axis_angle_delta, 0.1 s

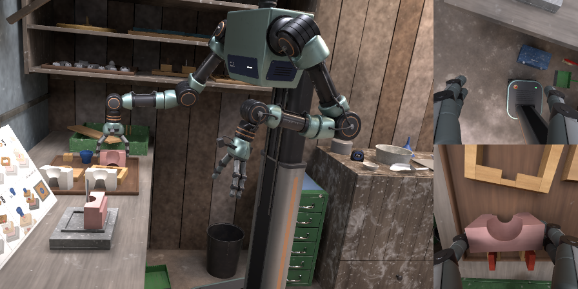R 501 -423 868, 0 0 -100, 99 -16 0, 104, tips 0 -61 146, 12 60 147, -12 60 147. L 270 250 977, 30 0 -95, 0 -100 0, 126, tips 0 75 145, 12 -74 147, -12 -74 147. Base. Camera 750 1170 1377, -41 -87 -26, -91 40 10

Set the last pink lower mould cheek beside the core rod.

right position: 0.0 0.0 0.6; gripper: 8.9; thumb: 0.0 2.8 0.0; index: 0.0 -2.4 0.1; middle: 0.0 -2.4 0.1
left position: 0.0 0.0 0.0
base: 0.0 0.0 0.0
